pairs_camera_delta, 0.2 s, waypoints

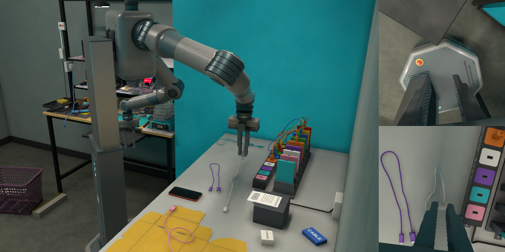R 239 118 1560, 3 91 40, 93 12 -35, 16. L -367 126 2173, 6 99 12, 97 -9 24, 40. Base. Camera 1605, 0 -94 -35

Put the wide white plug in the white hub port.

R: position x=+26 y=-17 z=+85 rotation rx=+20.7 ry=+5.8 rz=-7.3 grip=-16
